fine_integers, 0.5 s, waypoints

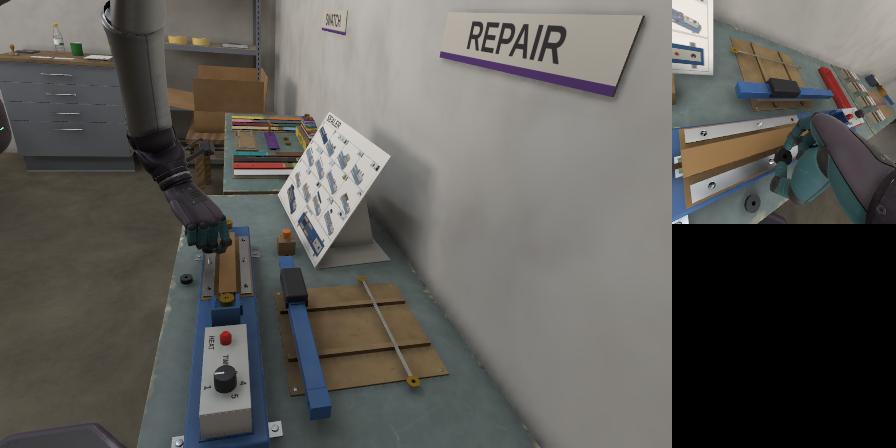R 449 80 90, 0 0 -100, 69 -72 0, 10, tips 18 29 107, 18 63 108, 6 45 63, -10 43 56, -22 42 51. Base. Camera 497 -621 511, 25 86 -45, 97 -24 8
44928,8033,8990,29140,11639,-16,981,1785,2933,10663,1788,6330,10782,650,4498,6259,-999,4273,5579,-2189,4178,5085,0,0,0

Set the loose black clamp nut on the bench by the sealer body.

40180,3821,8872,31244,3001,-33,0,1725,3431,10452,1911,5619,10456,650,4500,6250,-1005,4334,5558,-2156,4191,5063,-5,9,-3
